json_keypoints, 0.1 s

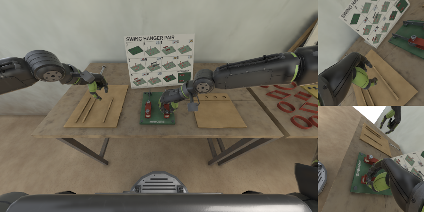R 412 -40 52, 2 3 -100, 30 95 3, 11, tips 15 34 124, 24 59 124, 7 61 125, -10 42 58, -22 41 52. L 466 267 114, 0 0 -100, -97 26 0, 22, tips 15 -21 124, 15 -72 125, 7 -44 74, -10 -40 66, -21 -39 59. Base. Head 0 50. Camera 99 1 463, 64 0 -77, 0 -100 0
{"right": {"points": [408.8, -43.5, 172.1, 406.9, -54.8, 51.7, 416.1, -25.6, 52.7], "thumb": [15.5, 34.5, 123.6], "index": [23.5, 58.7, 124.3], "middle": [6.7, 61.5, 125.1], "ring": [-9.7, 41.8, 57.7], "little": [-21.7, 41.0, 52.2]}, "left": {"points": [466.1, 266.7, 233.7, 445.8, 272.2, 113.8, 486.0, 261.5, 113.7], "thumb": [14.7, -21.2, 124.0], "index": [15.2, -71.9, 125.2], "middle": [6.7, -43.6, 74.1], "ring": [-9.9, -40.3, 66.3], "little": [-21.1, -38.9, 59.4]}, "base": [0.0, 0.0, 0.000], "head": [-0.001, 0.871]}

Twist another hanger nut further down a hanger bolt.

{"right": {"points": [407.4, -42.1, 172.2, 405.8, -48.1, 52.0, 415.3, -30.5, 52.6], "thumb": [15.6, 38.2, 122.4], "index": [23.2, 58.9, 124.2], "middle": [6.4, 58.6, 124.0], "ring": [-9.8, 41.9, 57.6], "little": [-21.3, 40.9, 52.3]}, "left": {"points": [465.9, 267.0, 233.4, 445.8, 272.5, 113.5, 485.6, 261.9, 113.4], "thumb": [14.6, -20.9, 124.0], "index": [15.2, -71.8, 125.2], "middle": [6.6, -43.7, 73.6], "ring": [-9.9, -40.4, 66.3], "little": [-20.9, -38.8, 59.4]}, "base": [-0.1, 0.1, 0.000]}
